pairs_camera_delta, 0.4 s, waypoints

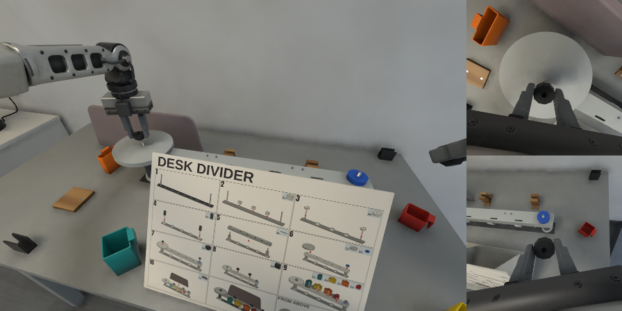R 337 -2 305, -5 29 95, 100 -6 8, 33. L -283 -66 598, 0 79 61, 100 -5 7, 33. Base. Head 14 38. Camera 1250, 0 -79 -62

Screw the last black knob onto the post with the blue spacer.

R: position x=+0 y=+0 z=+0 grip=-7 | L: position x=+3 y=+12 z=+13 rotation rx=+0.0 ry=+0.0 rz=+0.0 grip=-8 | base forward=+0 left=+0 turn_left=+0.0
